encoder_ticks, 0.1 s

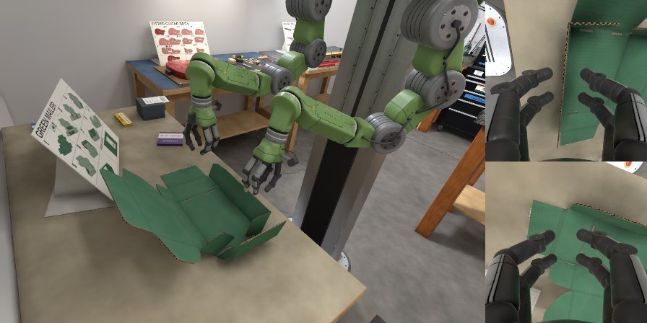R joints -1 -17 64 61 127 139 19, 481 -187 139, 0 0 -100, -33 94 0, 26, tips 18 -21 147, 18 21 147, -18 21 146, -18 -21 147. L joints -30 -26 45 92 32 -120 -107, 421 44 110, 27 2 -96, 96 6 27, 34, tips 18 25 147, 18 -25 147, -18 -25 147, -18 25 146. Torso joints 791. Base. Camera 869 490 611, -54 -63 -56, -80 59 9
2031,1852,2781,2745,3494,3627,2267,26,18,-21,147,18,21,147,-18,21,146,-18,-21,147,1702,1751,2563,3089,2412,678,828,34,18,25,147,18,-25,147,-18,-25,147,-18,25,146,791,0,0,2048

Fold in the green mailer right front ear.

2027,1852,2782,2743,3487,3630,2270,25,18,-21,147,18,21,147,-18,21,146,-18,-22,146,1673,1755,2539,3096,2379,727,788,34,18,25,147,18,-25,147,-18,-25,147,-18,25,146,791,0,0,2048
